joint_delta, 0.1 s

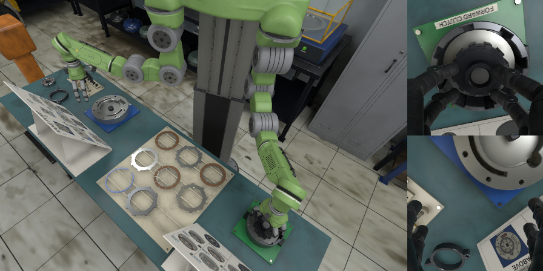R joints 81 -6 77 40 124 143 17, 154 -643 110, 0 0 -100, 89 45 0, 126, tips 18 -74 147, 18 74 147, -18 74 147, -18 -74 147. L joints 21 -13 75 46 128 137 -20, 483 352 72, 0 0 -100, 61 80 0, 41, tips 19 29 147, 18 -28 146, -18 -28 147, -18 29 147. Torso joints 776. Base. Camera 827 187 917, -60 -17 -78, -33 94 5

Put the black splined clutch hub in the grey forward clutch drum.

R501504481517499503497500i500500500m500500500r500500500 L452406566535488516469529t500517500i500483500m500483500r500517500 T504 B500500500
